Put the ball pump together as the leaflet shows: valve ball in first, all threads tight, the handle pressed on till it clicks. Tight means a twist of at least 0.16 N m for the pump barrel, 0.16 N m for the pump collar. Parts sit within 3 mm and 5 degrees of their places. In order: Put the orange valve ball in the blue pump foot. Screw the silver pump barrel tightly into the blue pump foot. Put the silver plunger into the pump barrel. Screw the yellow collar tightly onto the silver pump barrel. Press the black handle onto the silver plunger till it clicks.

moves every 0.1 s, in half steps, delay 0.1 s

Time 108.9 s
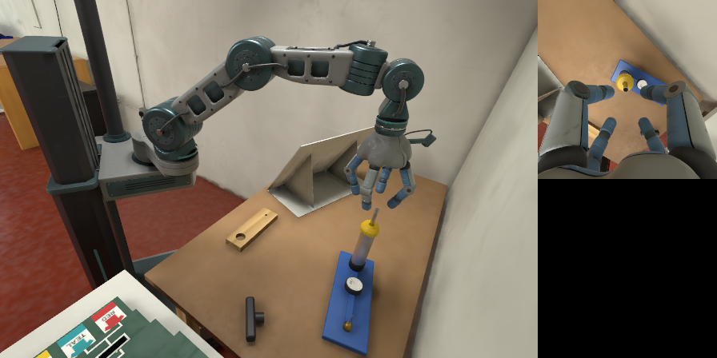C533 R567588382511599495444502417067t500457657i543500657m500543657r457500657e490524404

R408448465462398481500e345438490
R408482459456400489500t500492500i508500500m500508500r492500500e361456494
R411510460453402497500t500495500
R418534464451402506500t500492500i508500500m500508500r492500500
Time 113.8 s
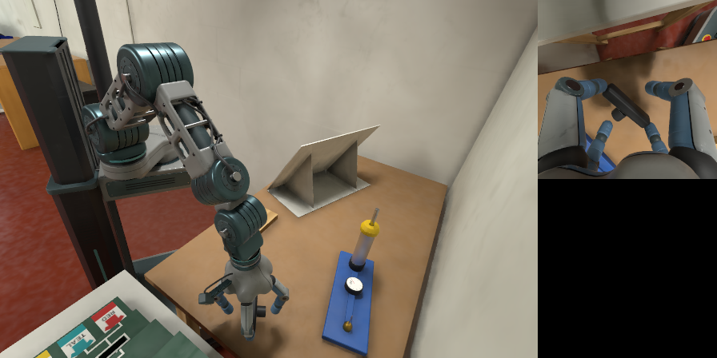C533 R502643342513599499507500600096t500443658i552500658m500558658r448500658e453528374

R560402535514602479500e479454545
R570414538517606475500
R571424537521608474500
R574432539526606470500
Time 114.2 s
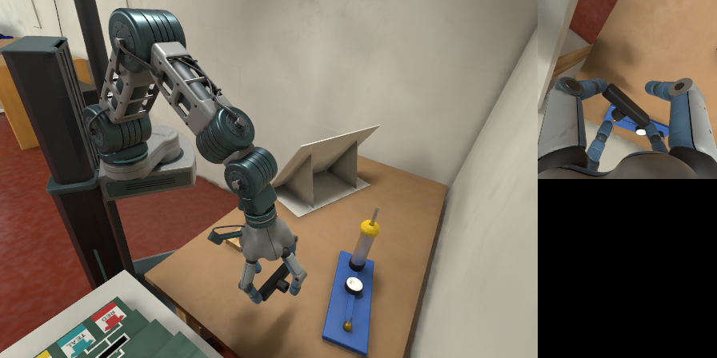C533 R514623349526596493569487571096t500443658i552500658m500558658r448500658e449517384

R575438541530606469500
R573444541534604468500
R575446541537602465500e508490529
R577448542540600463500e509494527
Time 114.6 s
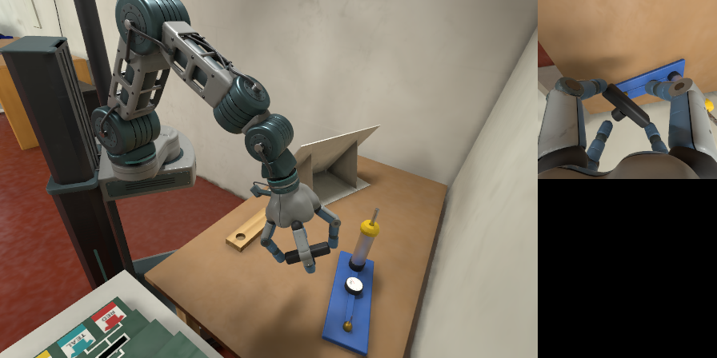C533 R530609357539591487592460498096t500443658i552500658m500558658r448500658e450512392

R577450542542598463500
R583452546546594461500
R587454547549592458500
R594454549553590457500
